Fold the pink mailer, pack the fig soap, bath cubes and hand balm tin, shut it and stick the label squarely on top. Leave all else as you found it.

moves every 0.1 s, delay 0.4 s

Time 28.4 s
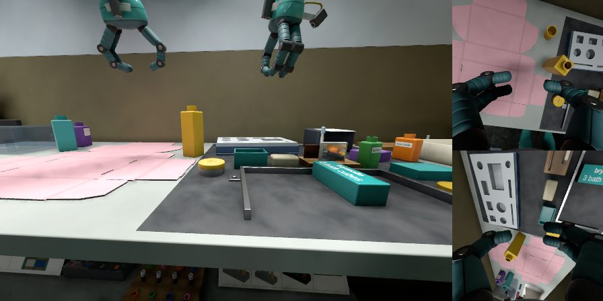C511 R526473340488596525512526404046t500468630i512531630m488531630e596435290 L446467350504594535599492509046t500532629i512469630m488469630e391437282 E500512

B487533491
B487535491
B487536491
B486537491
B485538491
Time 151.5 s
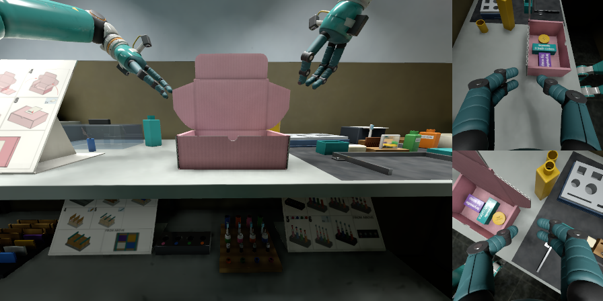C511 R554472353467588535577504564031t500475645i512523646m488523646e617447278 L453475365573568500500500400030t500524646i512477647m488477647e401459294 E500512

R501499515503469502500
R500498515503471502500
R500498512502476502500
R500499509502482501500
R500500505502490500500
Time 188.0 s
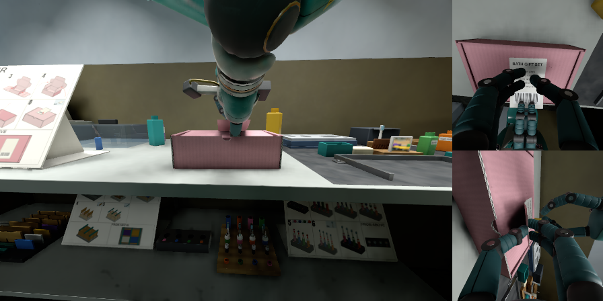C511 R504498333499539592500408539000t500494644i512506646m488507646e564434299 L504493354500600495600500501006t500512645i512489647m488489647e456440301 E500512

hold
hold
L500501500
L500508500502500500500
L500516499504500500500
L500517498504500500500
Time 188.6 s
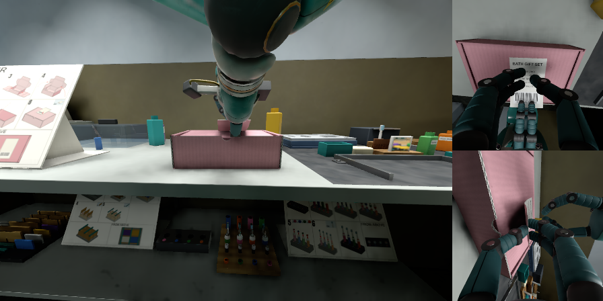C511 R504498333499539592500408539000t500494644i512506646m488507646e564434299 L504493354500600495600500501006t500512645i512489647m488489647e456440301 E500512

L500514499
L500512500501500500500
L500511500
L500510500
L500513500
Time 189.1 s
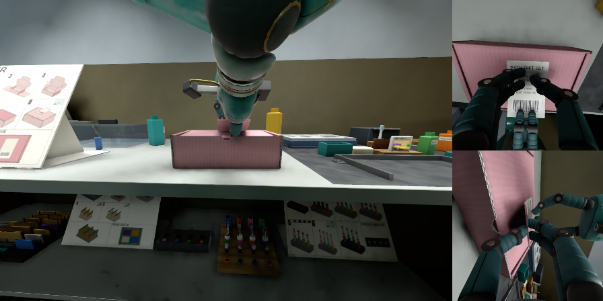C511 R504498333499539592500408539000t500494644i512506646m488507646e564434299 L505499354500600499600500501006t500512645i512489647m488489647e451441302 E500512

Lt500501501
R500500500
Lt500502501
hold
hold
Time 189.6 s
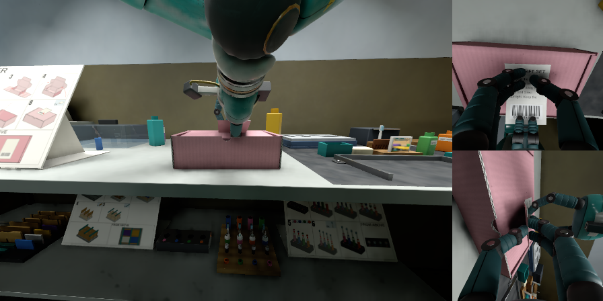C511 R504498333500539592500408539000t500494645i512506646m488506646e564434300 L505501354500600501600500501006t500512645i512489646m488489646e450442302 E500512

Li500499501
L500513500t500502502m500499501
hold
Rt500508497i500491496m500491496 Lt500503502
Rt500503499i500497499m500497499
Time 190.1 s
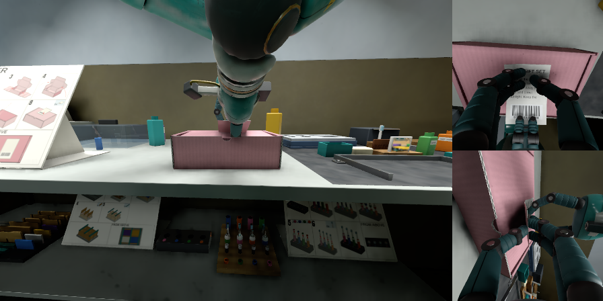C511 R505498333499539592500408539000t500494645i512506646m488506646e564434300 L505501354500600501600500501006t500512645i512489646m488489646e450442302 E500512

Rt500499500i500501500m500501500 Lm500499501
Rt500498500i500502500m500502500 Lt500504502i500499501
R500500501t500497500i500503500m500503500
Rt500496500i500505500m500505500
Rt500493499i500506500m500506500 Lt500505502
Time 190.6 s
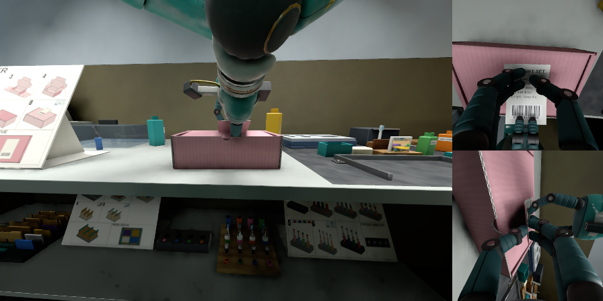C511 R505498333499539592500408539000t500493645i512507646m488507646e564434300 L505501354501600501600499501006t500511645i512489646m488488646e450442302 E500512

Rt500492499i500505500
Rt500493500
Lt500505502m500499501
Ri500501500 Lm500499502
Lt500506503i500499502
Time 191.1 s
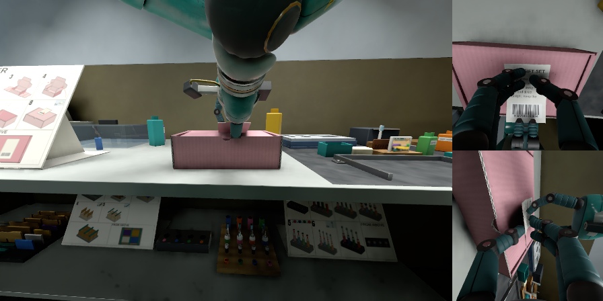C511 R504498333499539592500408539011t500485645i512513646m488513646e564434300 L505501354501600501600499501006t500511645i512489646m488489646e450442302 E500512

R500500501t500501500
Rm500501501
Rt500502500 Li500497501
R500500502t500502500 Lt500506502
Rt500502500 Lm500497501
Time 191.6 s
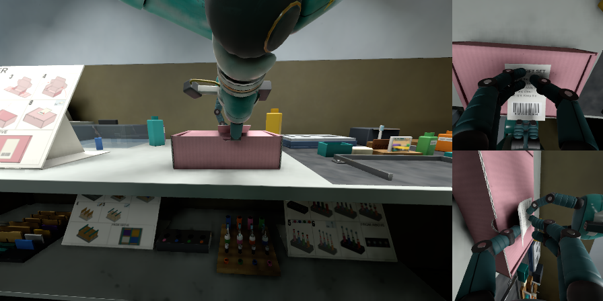C511 R505498333499539592500408539016t500481645i512514646m488514646e564434300 L504501354500600501600499501005t500512645i512490647m488489647e450442302 E500512

R500500500t500502500
R500501499
R500501499t500502500 Li500497501
R500501498t500502499
R500500498 Li500496501m500497501
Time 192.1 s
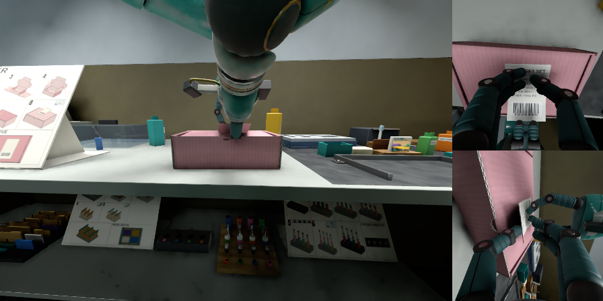C511 R504498333499539592500408539015t500483646i512515646m488515647e564433300 L504501354500600501600499501006t500512645i512489646m488489647e450442302 E500512

R500500497 Lt500507503
R500500497t500503499 Li500496502
R500500496t500504498 Lm500497502
R500500496
R500500495 Lt500508503
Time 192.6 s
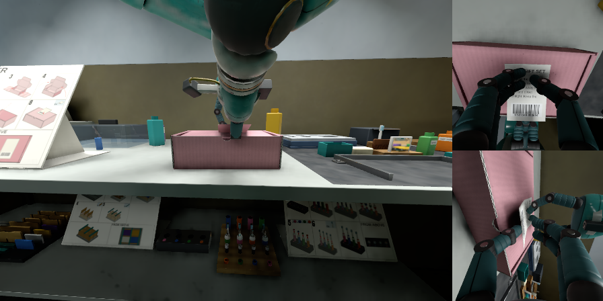C511 R505498332500539592500408539016t500482646i512515646m488515647e564433300 L505501354501600501600499501006t500512645i512489646m488489646e450442302 E500512

R500500495t500504498
R500500495
R500500494t500505497 Lt500508503
R500500494 Lm500496502
Lt500509503
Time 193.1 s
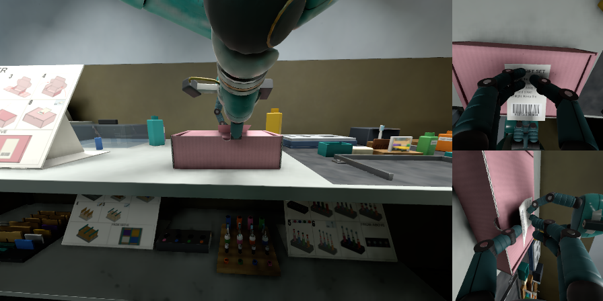C511 R505498331500539592500408539015t500482646i512515646m488515647e563434300 L505501354501600501600499501006t500512645i512489646m488489646e450442302 E500512

Rt500505497
hold
Rt500500501
Rt500497502 Li500495502
hold
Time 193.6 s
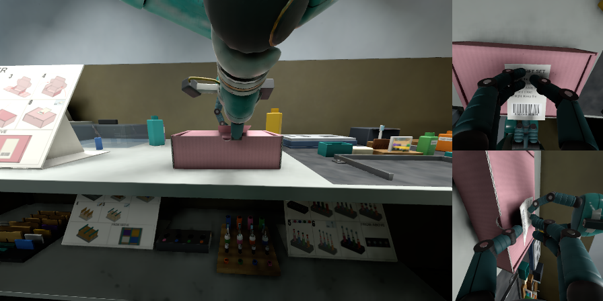C511 R505498330499539592500408539012t500486644i512515646m488515647e563434300 L505501354501600501600499501006t500512645i512489646m488489647e450442302 E500512

R500501503
R501502504 Lm500495502
Lt500510504
hold
Li500495503
